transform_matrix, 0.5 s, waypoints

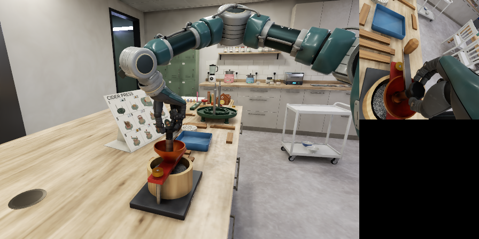R 536 -116 223, -1 -1 -100, -41 -91 1, 31, tips 15 25 124, 24 70 125, 6 72 125, -10 40 64, -22 40 58. Base. Camera 311 424 415, 32 -91 -27, -94 -33 -1
matrix: 0.910 -0.415 -0.011 0.536 -0.415 -0.910 -0.011 -0.116 -0.005 0.015 -1.000 0.223; gripper: 0.031; thumb: 0.015 0.025 0.124; index: 0.024 0.070 0.125; middle: 0.006 0.072 0.125; ring: -0.010 0.040 0.064; little: -0.022 0.040 0.058
base: 0.000 0.000 0.000

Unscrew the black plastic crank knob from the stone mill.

matrix: 0.790 0.613 -0.012 0.535 0.613 -0.790 -0.004 -0.117 -0.012 -0.004 -1.000 0.222; gripper: 0.015; thumb: 0.019 0.063 0.107; index: 0.022 0.049 0.119; middle: 0.005 0.050 0.118; ring: -0.010 0.040 0.059; little: -0.020 0.040 0.055
